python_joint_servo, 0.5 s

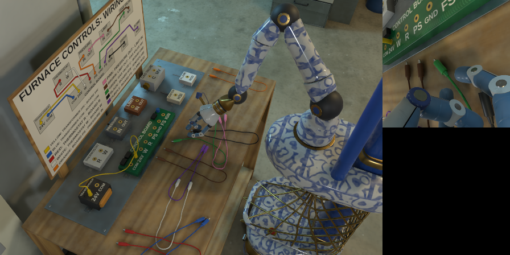R joints 30 42 41 135 -11 -29 148, 529 156 887, 61 45 -65, -52 -38 -76, 29, tips 0 28 103, 17 10 148, -16 10 147. Torso joints 538. Base. Camera 127 1029 2071, 26 -58 -77, -91 -41 1
arm.servo_j([0.518, 0.738, 0.719, 2.352, -0.186, -0.513, 2.586])
arm.gripper.move(0.029)
arm.move_thumb(0.000, 0.028, 0.103)
arm.move_index(0.017, 0.010, 0.148)
arm.move_middle(-0.016, 0.010, 0.147)
torso.move(0.538)
base.move(0.000, 0.000, 0.000)

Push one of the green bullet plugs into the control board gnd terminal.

arm.servo_j([0.468, 0.761, 0.699, 2.325, -0.153, -0.525, 2.571])
arm.gripper.move(0.023)
arm.move_thumb(0.000, 0.028, 0.102)
arm.move_index(0.014, 0.007, 0.147)
arm.move_middle(-0.014, 0.008, 0.147)
